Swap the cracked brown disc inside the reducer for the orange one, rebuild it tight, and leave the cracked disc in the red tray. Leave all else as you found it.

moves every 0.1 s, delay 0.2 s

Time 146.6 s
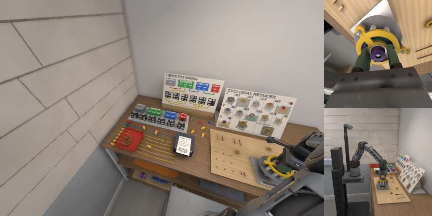C542 R649645305501600500563500577044e586551267 E518542

R513476502
R527477504
R543487507
R555499509
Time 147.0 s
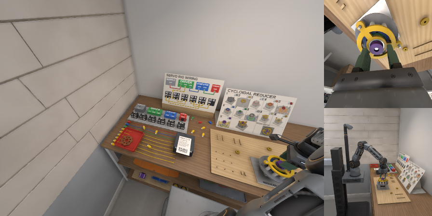C542 R651638305501600500563499577039e586550267 E518542

R559510509500499500500
R556520508
R548533508
R538544506
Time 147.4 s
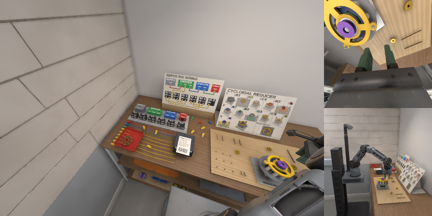C542 R675637309500600500563500578033e604567273 E518542

R524549504
R513546502
R506535501
R502523500
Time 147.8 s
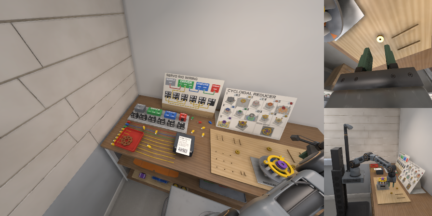C542 R689655311500600499563500578033e615586276 E518542

R500510500
hold
R500500500
hold
